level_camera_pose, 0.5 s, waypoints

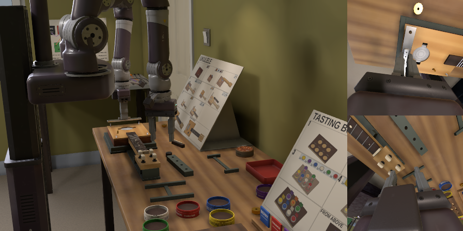R -49 412 1378, 0 100 0, 98 0 -22, 50. L -226 452 1842, 0 100 0, 26 0 -97, 11. Base. Camera 549, -1 24 97, 100 3 0
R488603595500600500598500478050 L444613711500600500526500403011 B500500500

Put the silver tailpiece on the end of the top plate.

L444616711500600500526500403000
